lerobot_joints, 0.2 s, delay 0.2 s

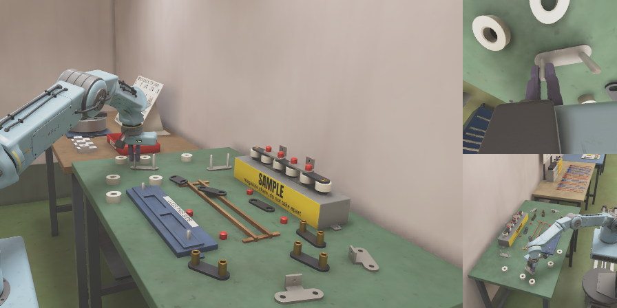R joints -43 65 15 45 -34 74 -29, 547 543 40, 7 13 -99, 88 -48 0, 9. Torso joints 530. Base. Camera 134 -769 454, 50 82 -28, 86 -50 5
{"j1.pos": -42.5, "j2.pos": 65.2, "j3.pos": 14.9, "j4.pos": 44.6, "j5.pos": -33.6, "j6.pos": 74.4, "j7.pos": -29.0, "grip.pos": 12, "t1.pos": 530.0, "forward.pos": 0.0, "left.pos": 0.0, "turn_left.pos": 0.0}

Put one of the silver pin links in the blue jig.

{"j1.pos": -41.5, "j2.pos": 61.4, "j3.pos": 14.8, "j4.pos": 49.3, "j5.pos": -32.8, "j6.pos": 73.4, "j7.pos": -26.8, "grip.pos": 0, "t1.pos": 530.1, "forward.pos": 0.0, "left.pos": 0.0, "turn_left.pos": 0.0}
